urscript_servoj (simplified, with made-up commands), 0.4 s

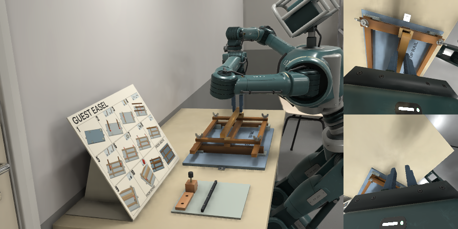R joints 121 46 -96 117 -64 95 112, 362 -162 976, 0 -1 -100, -65 -76 0, 24. L joints 94 34 -79 127 -79 98 4, 315 90 893, 0 0 -100, -100 0 0, 17. Torso joints 256. Base. Camera 63 1736 1323, 30 -92 -26, -95 -30 -6
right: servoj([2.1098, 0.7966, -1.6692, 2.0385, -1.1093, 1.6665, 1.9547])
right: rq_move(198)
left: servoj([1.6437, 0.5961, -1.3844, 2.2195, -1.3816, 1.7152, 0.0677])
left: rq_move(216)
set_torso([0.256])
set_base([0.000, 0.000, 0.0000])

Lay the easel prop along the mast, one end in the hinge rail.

left: servoj([1.6247, 0.5901, -1.4033, 2.2252, -1.4113, 1.7034, 0.0741])
left: rq_move(255)
